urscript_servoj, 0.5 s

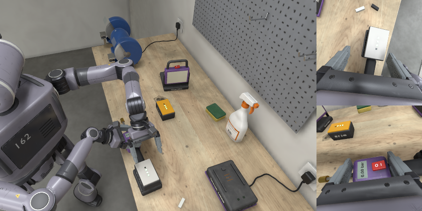R joints 74 -11 -92 88 -159 56 67, 419 249 64, 56 66 -50, 76 -65 0, 89. L joints 93 43 -82 98 -94 72 16, 537 157 131, 37 -30 -88, -63 -78 0, 94. Torso joints 372. Camera 774 -260 920, -29 62 -73, 90 43 1
servoj([1.2907, -0.1906, -1.6086, 1.5322, -2.7688, 0.9755, 1.1608]) # right
rq_move(13) # right
servoj([1.6203, 0.7560, -1.4338, 1.7038, -1.6448, 1.2551, 0.2860]) # left
rq_move(0) # left
set_torso([0.372])

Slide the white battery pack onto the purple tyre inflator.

servoj([1.2908, -0.1443, -1.6177, 1.6308, -2.7375, 0.9294, 1.1165]) # right
rq_move(41) # right
servoj([1.6739, 1.0590, -1.3814, 1.8355, -1.6035, 1.4004, 0.4158]) # left
